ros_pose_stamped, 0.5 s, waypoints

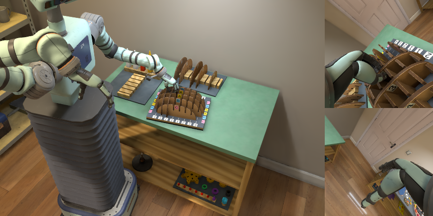R 335 -353 601, 0 0 -100, 100 0 0, 81, tips 13 -10 103, 18 89 104, 3 90 105. L 401 322 124, 10 2 -99, -99 9 -10, 8, tips 14 -31 104, 17 -52 105, 4 -52 105. Base. Camera 722 -965 1190, -21 72 -67, 96 28 0
right_pose: {position: {x: 0.3346, y: -0.3527, z: 0.6008}, orientation: {x: -0.707, y: -0.707, z: 0.002, w: 0.000}}
right_gripper: {position: 0.0806}
right_thumb: {thumb_x: 0.0126, thumb_y: -0.0103, thumb_z: 0.1033}
right_index: {index_x: 0.0178, index_y: 0.0890, index_z: 0.1043}
right_middle: {middle_x: 0.0034, middle_y: 0.0896, middle_z: 0.1053}
left_pose: {position: {x: 0.4012, y: 0.3225, z: 0.1239}, orientation: {x: -0.674, y: 0.737, z: -0.026, w: 0.046}}
left_gripper: {position: 0.0079}
left_thumb: {thumb_x: 0.0136, thumb_y: -0.0314, thumb_z: 0.1038}
left_index: {index_x: 0.0171, index_y: -0.0518, index_z: 0.1048}
left_middle: {middle_x: 0.0045, middle_y: -0.0521, middle_z: 0.1053}
base: {forward: 0.0000, left: 0.0000, turn_left: 0.000}

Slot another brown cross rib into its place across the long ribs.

right_pose: {position: {x: 0.3350, y: -0.3531, z: 0.6005}, orientation: {x: -0.707, y: -0.707, z: 0.001, w: 0.000}}
left_pose: {position: {x: 0.4004, y: 0.3390, z: 0.1633}, orientation: {x: -0.671, y: 0.740, z: -0.030, w: 0.045}}
left_gripper: {position: 0.0101}
left_thumb: {thumb_x: 0.0136, thumb_y: -0.0289, thumb_z: 0.1038}
left_index: {index_x: 0.0174, index_y: -0.0521, index_z: 0.1048}
left_middle: {middle_x: 0.0045, middle_y: -0.0527, middle_z: 0.1053}
base: {forward: 0.0001, left: 0.0000, turn_left: 0.000}
